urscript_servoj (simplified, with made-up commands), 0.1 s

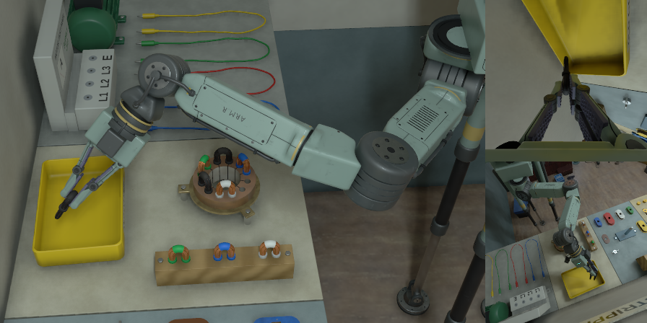R joints -67 99 78 87 120 77 78, 878 314 129, 59 42 -69, -81 32 -50, 11. Torso joints 553. Base. Camera 559 1057 977, 4 -70 -71, -100 -7 1
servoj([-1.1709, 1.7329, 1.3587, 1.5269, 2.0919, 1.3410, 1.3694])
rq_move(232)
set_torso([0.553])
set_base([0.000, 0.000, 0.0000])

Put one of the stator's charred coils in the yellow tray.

servoj([-1.1806, 1.6962, 1.3968, 1.5585, 2.1323, 1.3139, 1.3354])
rq_move(255)
set_base([0.000, 0.000, -0.0001])
